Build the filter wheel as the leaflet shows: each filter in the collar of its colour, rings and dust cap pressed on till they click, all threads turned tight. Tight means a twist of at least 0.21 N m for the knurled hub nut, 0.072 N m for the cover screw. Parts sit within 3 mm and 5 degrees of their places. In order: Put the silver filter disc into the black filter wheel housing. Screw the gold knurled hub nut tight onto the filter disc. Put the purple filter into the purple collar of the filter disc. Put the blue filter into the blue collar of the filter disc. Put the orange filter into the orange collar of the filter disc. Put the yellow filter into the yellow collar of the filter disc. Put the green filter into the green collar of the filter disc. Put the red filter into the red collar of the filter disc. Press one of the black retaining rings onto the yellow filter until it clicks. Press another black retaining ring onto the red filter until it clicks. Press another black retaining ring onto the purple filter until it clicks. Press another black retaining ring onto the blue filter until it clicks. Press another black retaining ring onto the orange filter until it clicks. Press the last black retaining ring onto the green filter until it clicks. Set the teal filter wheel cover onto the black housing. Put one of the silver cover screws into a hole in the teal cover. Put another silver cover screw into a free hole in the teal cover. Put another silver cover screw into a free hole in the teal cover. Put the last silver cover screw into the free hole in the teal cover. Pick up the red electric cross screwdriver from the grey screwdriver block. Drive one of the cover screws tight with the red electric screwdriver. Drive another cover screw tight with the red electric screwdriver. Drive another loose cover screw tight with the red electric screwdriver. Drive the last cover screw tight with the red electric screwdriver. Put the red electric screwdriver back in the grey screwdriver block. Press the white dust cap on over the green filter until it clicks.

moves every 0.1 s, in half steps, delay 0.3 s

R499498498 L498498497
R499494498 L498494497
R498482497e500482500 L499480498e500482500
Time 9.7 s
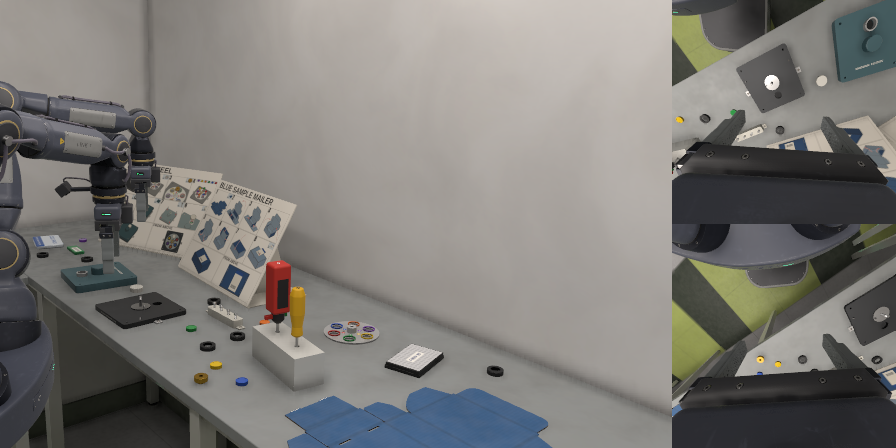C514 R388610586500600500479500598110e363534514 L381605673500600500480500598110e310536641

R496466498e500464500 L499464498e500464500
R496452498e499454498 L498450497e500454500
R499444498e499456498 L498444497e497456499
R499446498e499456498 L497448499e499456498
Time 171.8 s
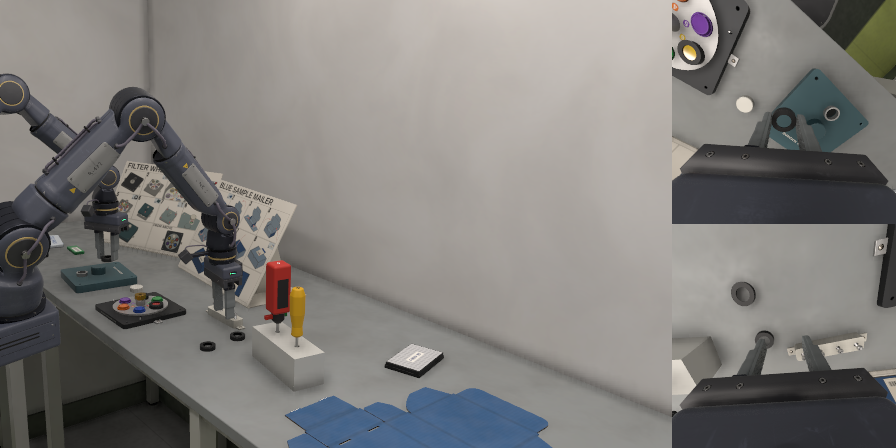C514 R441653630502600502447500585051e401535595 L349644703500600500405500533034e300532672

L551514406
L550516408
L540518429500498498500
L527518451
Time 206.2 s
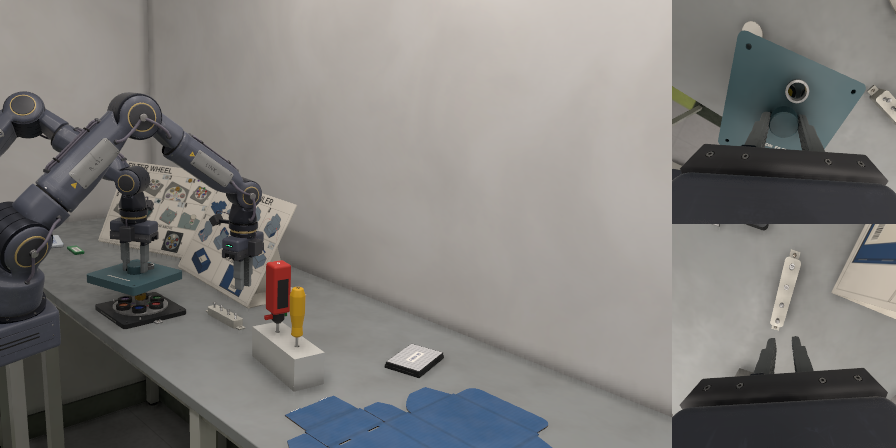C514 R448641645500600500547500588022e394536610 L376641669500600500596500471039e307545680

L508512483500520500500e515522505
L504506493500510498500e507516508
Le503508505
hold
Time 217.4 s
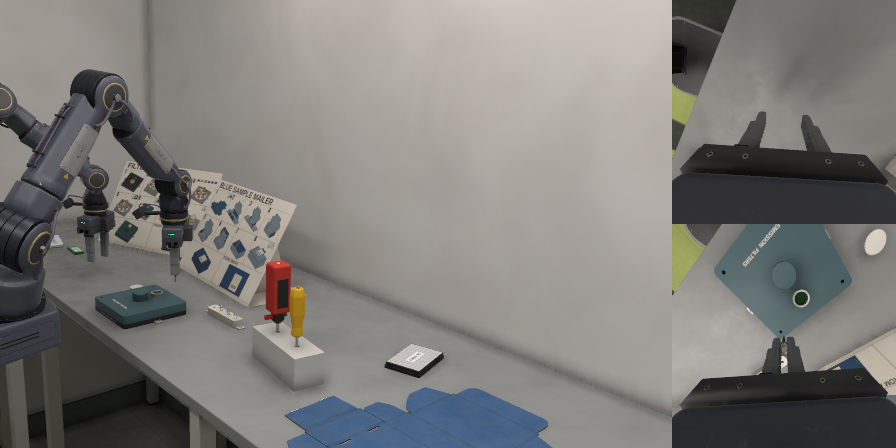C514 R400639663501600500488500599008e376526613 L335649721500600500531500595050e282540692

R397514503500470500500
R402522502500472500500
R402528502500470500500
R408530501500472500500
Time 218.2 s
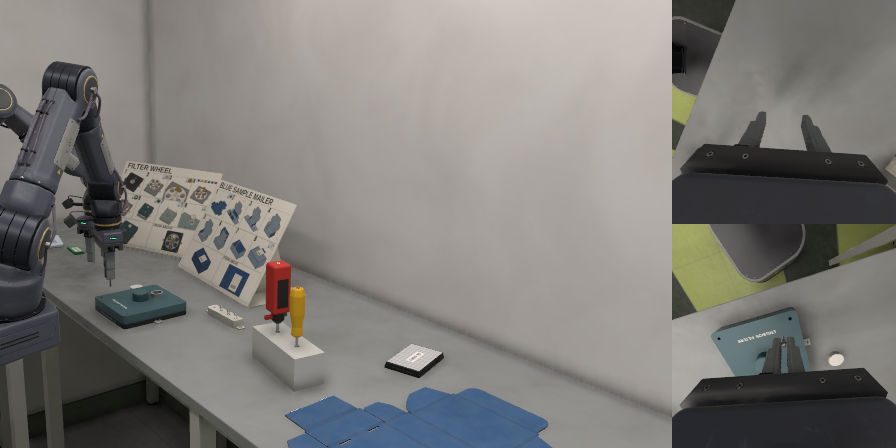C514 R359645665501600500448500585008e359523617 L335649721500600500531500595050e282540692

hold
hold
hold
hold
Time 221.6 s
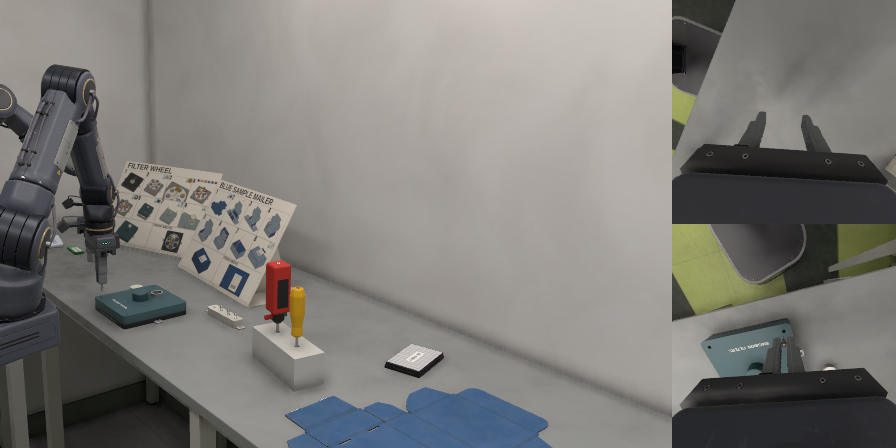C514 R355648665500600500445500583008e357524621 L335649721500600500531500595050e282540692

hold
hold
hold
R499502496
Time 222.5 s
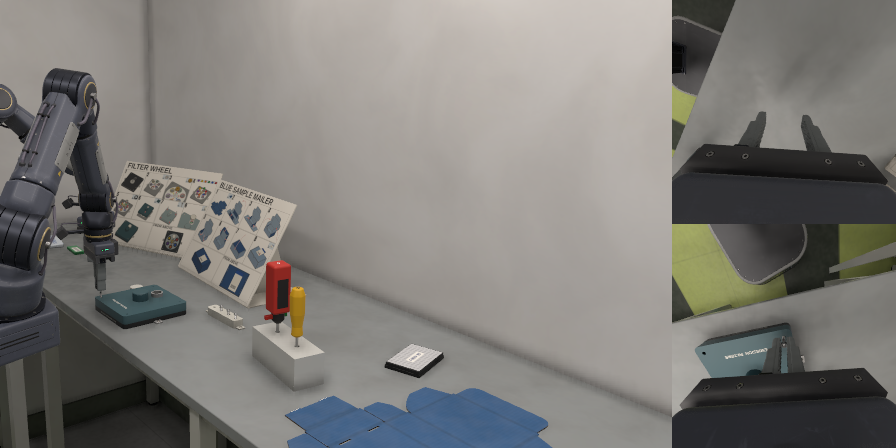C514 R355652665500600500444500583008e357526624 L335649721500600500531500595050e282540692

hold
hold
R500506498
R500514498
R501520496
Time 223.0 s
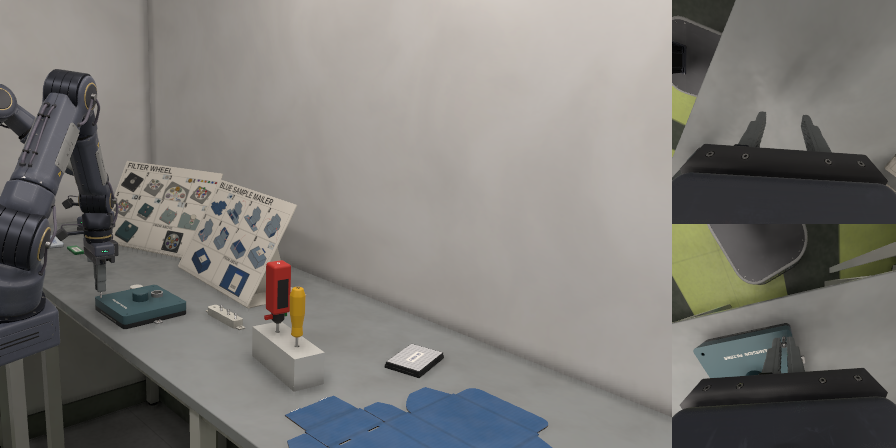C514 R355653665500600500444500583008e357527624 L335649721500600500531500595050e282540692

R500518498
R500510498
R500502498
hold
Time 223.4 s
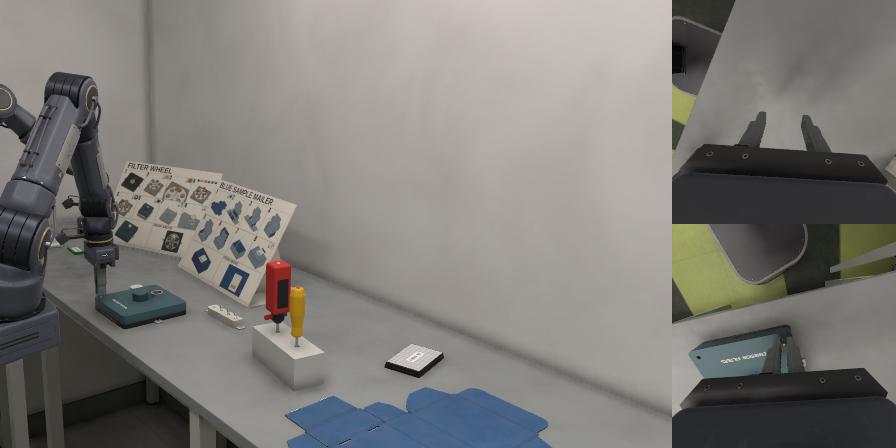C514 R355656665500600500444500583008e357528626 L335649721500600500531500595050e282540692

hold
R498498498500500500510
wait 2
R500500498
R500498498
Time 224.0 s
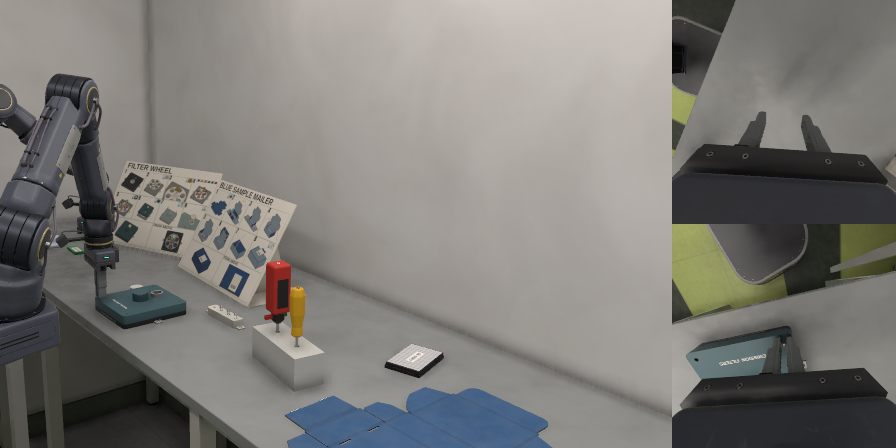C514 R355657665500600500444500583008e357529627 L335649721500600500531500595050e282540692

R500486498
R504470499502500500504
R528456496502498500500
R555452491500496500500
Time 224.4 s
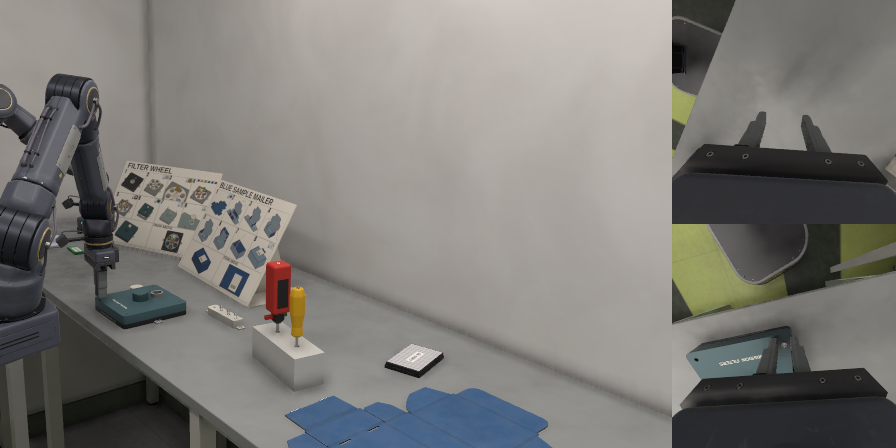C514 R355656665500600500444500583018e357529627 L335649721500600500531500595050e282540692

R582460489500494500500 L500498498
R597472486500494500500
R605480486500494500500
R607486486500494498500
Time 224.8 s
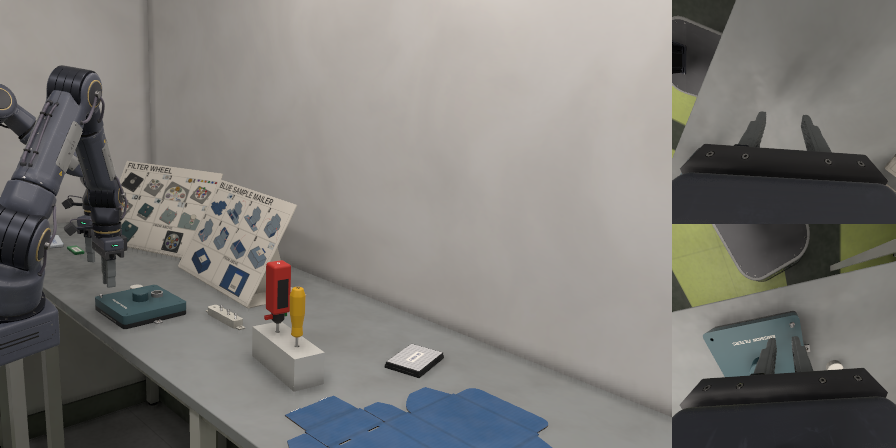C514 R363648664500600500443499582022e361525620 L335649721500600500531500595050e282540692

R609490486500494498500
R609494486500494500500
R607500486500494500500
R605506488500494498500
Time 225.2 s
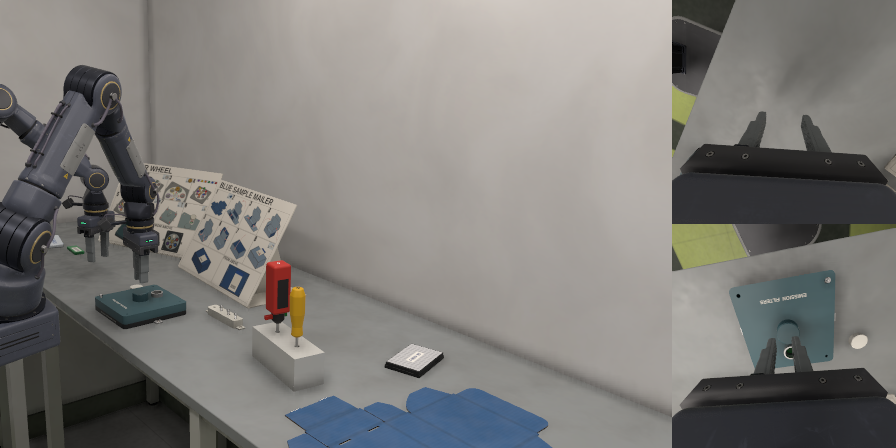C514 R385644662500600501439500579022e372524613 L335649721500600500531500595050e282540692

R605510488500494498500
R607514486500494500500
R605518486500494500500
R599522486
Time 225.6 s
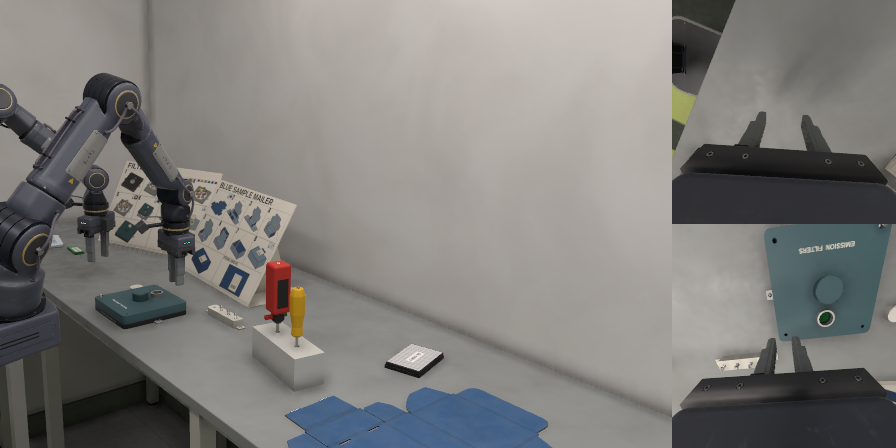C514 R407645659500600501436500576022e383528610 L335649721500600500531500595050e282540692

R572522491500496498500
R546522493
R521514498
hold
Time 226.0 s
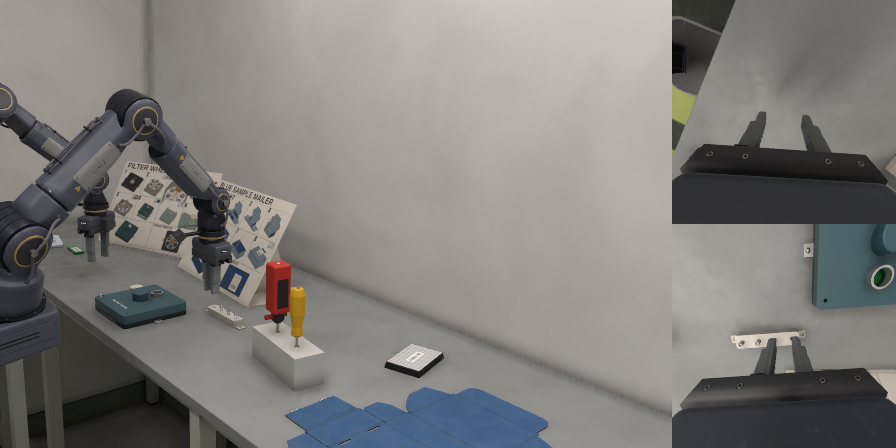C514 R429649657499600500433499574022e394536610 L335649721500600500531500595050e282540692

hold
hold
R498498498
hold
hold
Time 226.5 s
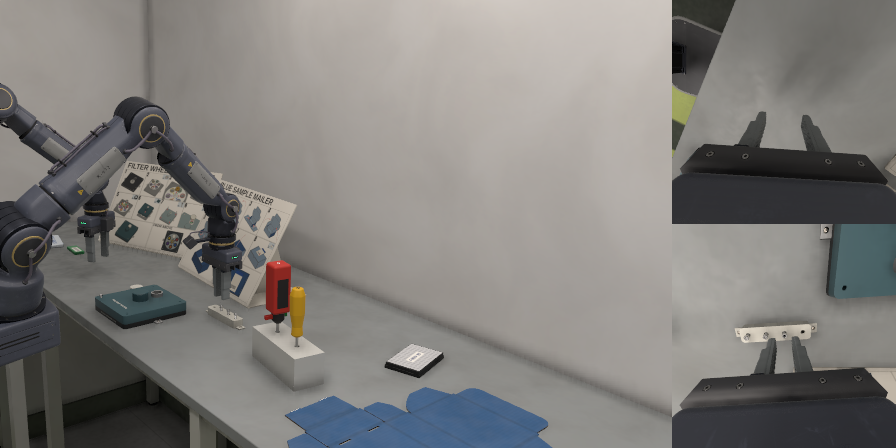C514 R433651656500600500432500573022e398539610 L335649721500600500531500595050e282540692

R496498499
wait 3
R498514500
R498530500
R498536498
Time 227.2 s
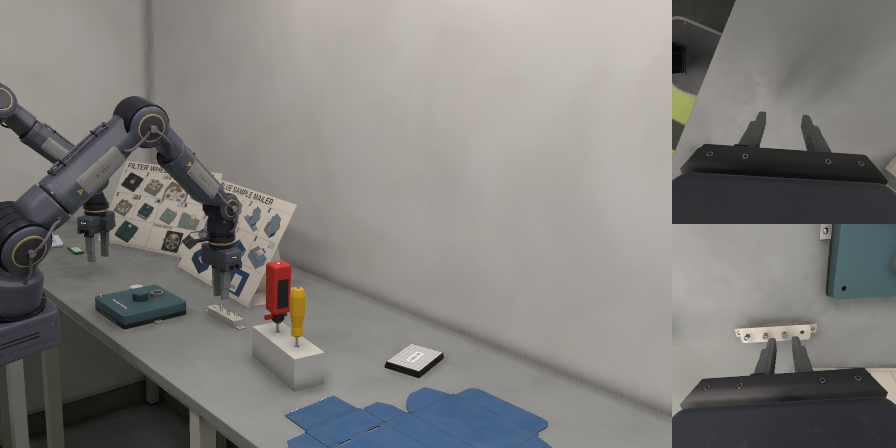C514 R433651656500600500432500573022e397539610 L335649721500600500531500595050e282540692

R500530498
R498518498
hold
hold
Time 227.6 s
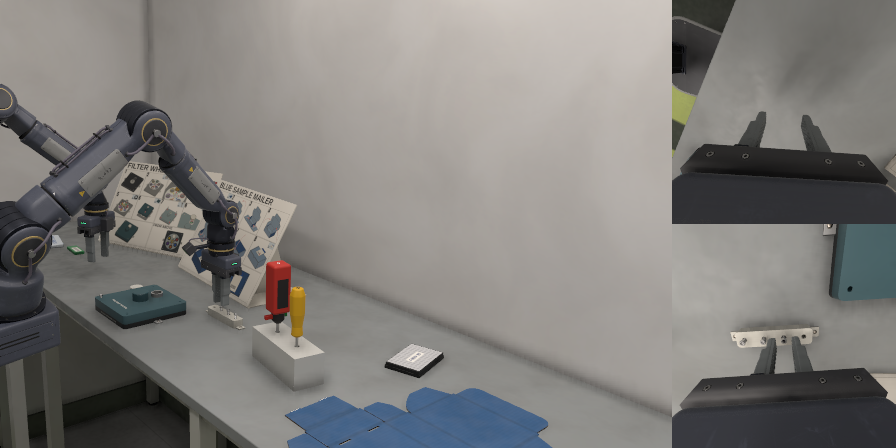C514 R433656656500600500432500573022e399542612 L335649721500600500531500595050e282540692

R498498500500500500486
hold
hold
hold
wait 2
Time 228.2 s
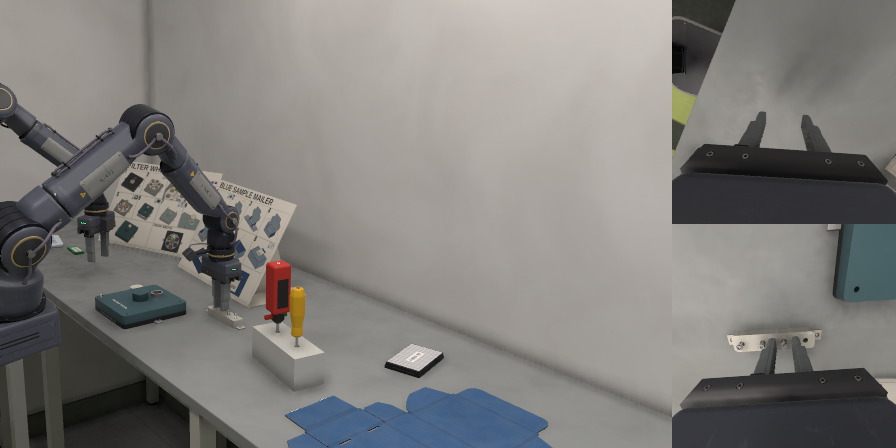C514 R433659656500600500432500573022e399543613 L335649721500600500531500595050e282540692

R498498498500500500497
hold
hold
R498474500
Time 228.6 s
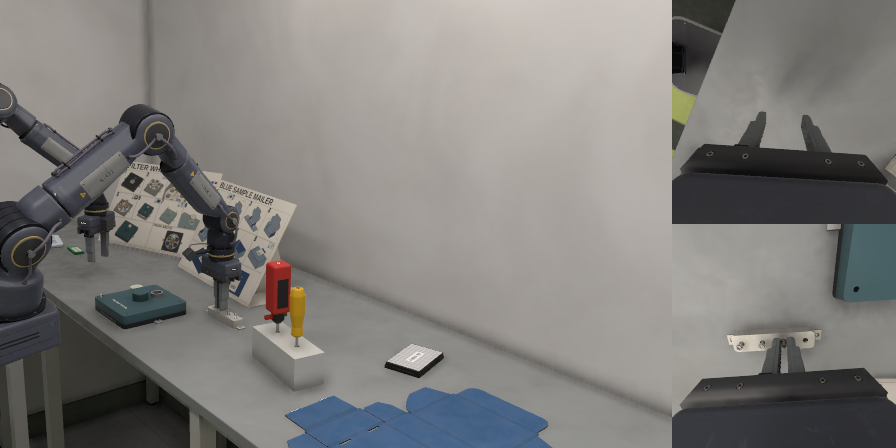C514 R433659656500600500432500573008e399543613 L335649721500600500531500595050e282540692

R496450501500498500500
R472434517500490500500
R444436533500482500500
R422450549500478500500
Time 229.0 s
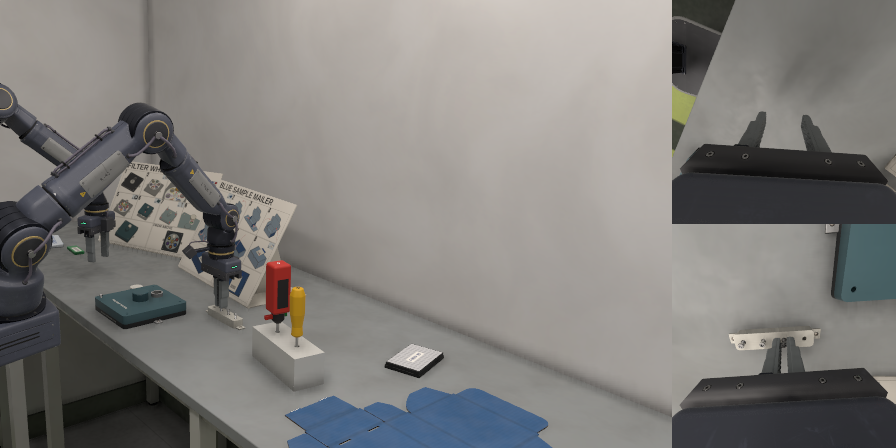C514 R433656657500600500432500573008e399543613 L335649721500600500531500595050e282540692

R410466557500476500500
R404480557500478500500
R402488559500478500500
R404496559500478500500
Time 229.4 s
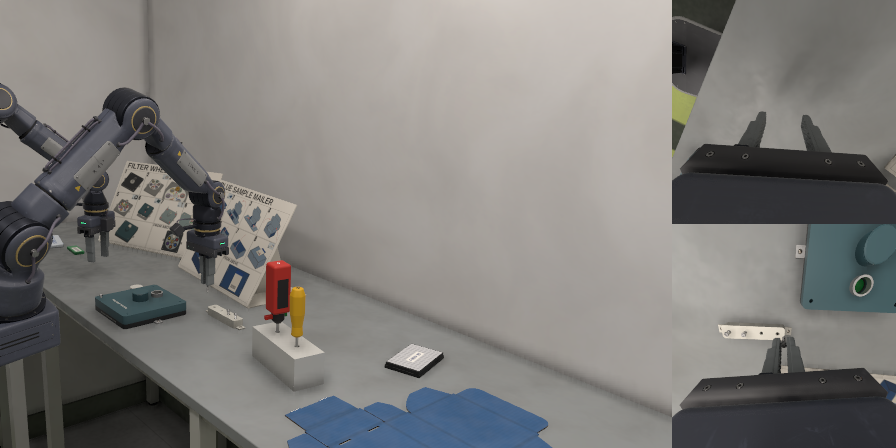C514 R421644664500600500423500564008e392535611 L335649721500600500531500595050e282540692

R402504559500478500500
R401512561500478500500
R411516555500480500500
R430520542502484502500
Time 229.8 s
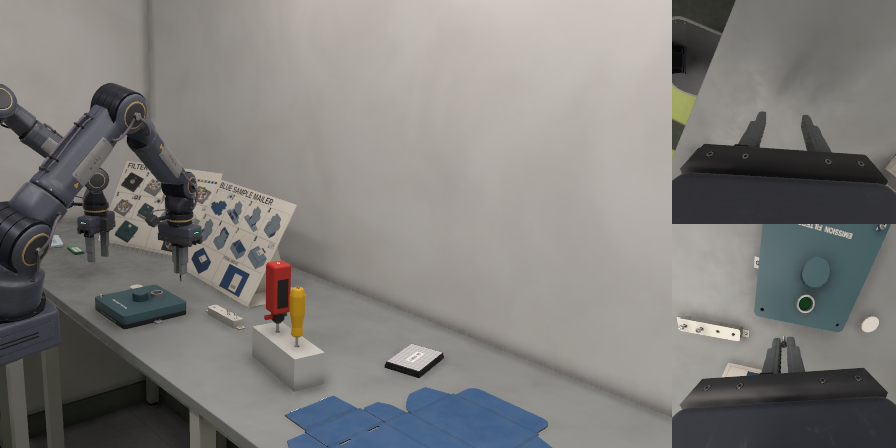C514 R401643677500600500414500551008e384533618 L335649721500600500531500595050e282540692

R449520528502490502500
R475512513500494500500
R491504504
hold
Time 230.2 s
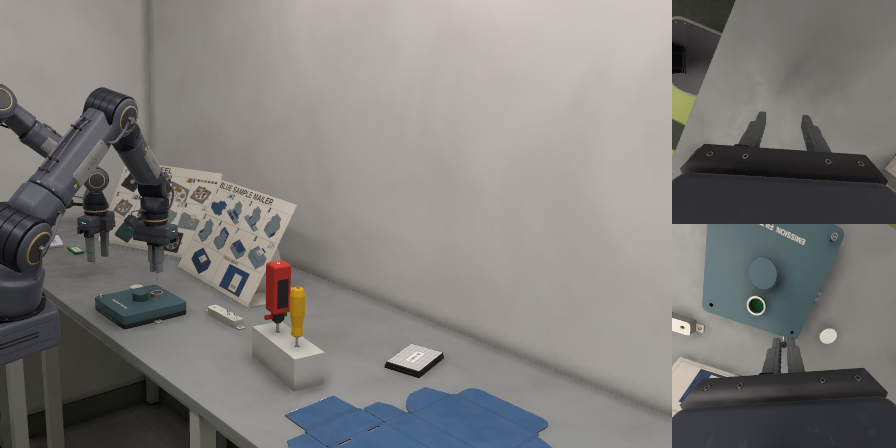C514 R384647687500600500408500539008e377536627 L335649721500600500531500595050e282540692

hold
hold
hold
R500506498
R498514498
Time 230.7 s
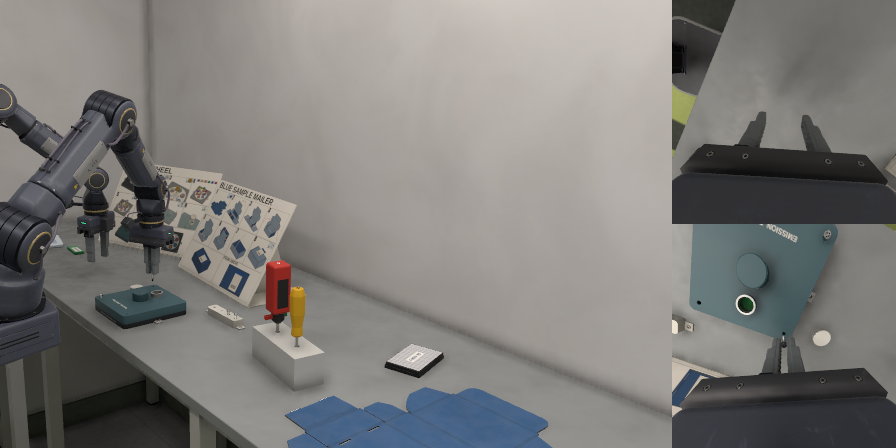C514 R382648688500600500407500537008e376538629 L335649721500600500531500595050e282540692

R498518500
R498514500
R500506498
hold
hold
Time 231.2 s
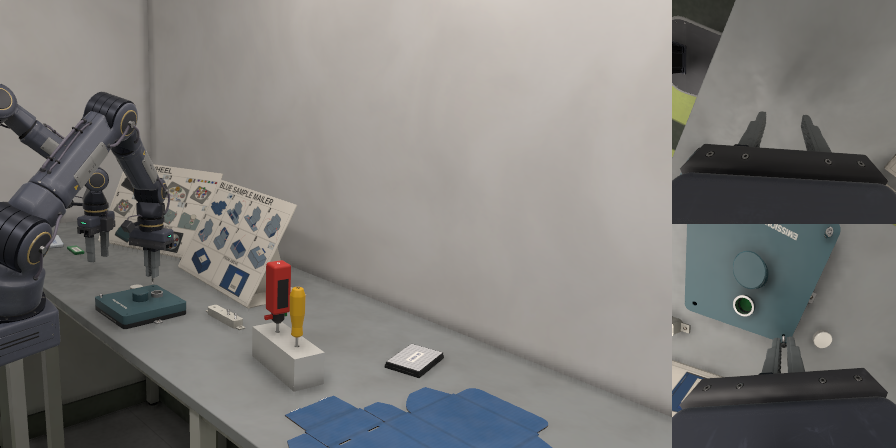C514 R382650689500600500407500537008e376539630 L335649721500600500531500595050e282540692

hold
R498502498
R498504498
R498504498
R500504498
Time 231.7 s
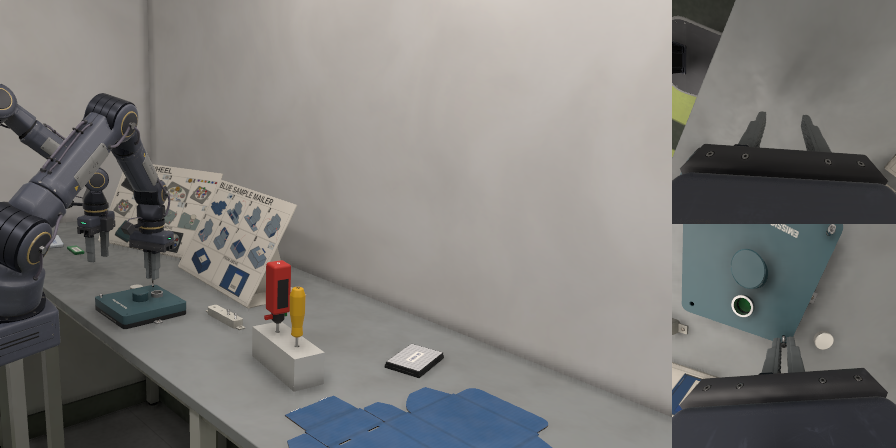C514 R382651689500600500407500538008e376540631 L335649721500600500531500595050e282540692

hold
hold
hold
R500506498
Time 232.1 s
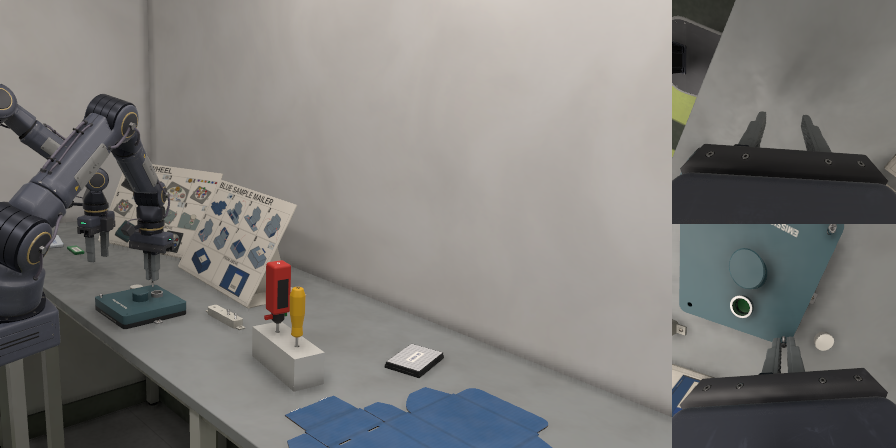C514 R382652689500600500407500537008e376540631 L335649721500600500531500595050e282540692

R500514498
R500518498
R498516498
R498510498
